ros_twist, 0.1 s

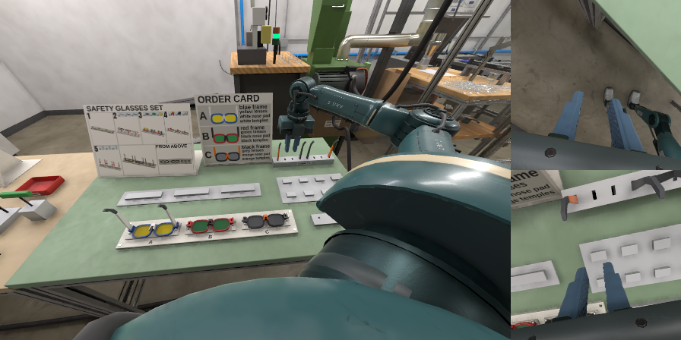R 417 -494 157, 2 2 -100, -55 -84 -3, 20. L 461 324 131, 0 0 -100, -9 -100 0, 32. Base. Head -40 42. Camera 94 -53 525, 57 -47 -67, -64 -77 0

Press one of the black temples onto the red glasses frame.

right_twist: {linear: {x: -0.004, y: -0.241, z: 0.008}, angular: {x: 0.00, y: 0.00, z: 0.00}}
right_gripper: {position: 0.020}
left_twist: {linear: {x: 0.000, y: 0.000, z: 0.000}, angular: {x: 0.00, y: 0.00, z: 0.00}}
left_gripper: {position: 0.032}
cmd_vel: {linear: {x: 0.000, y: 0.000}, angular: {z: 0.00}}
head: {pan: 0.00, tilt: 0.00}
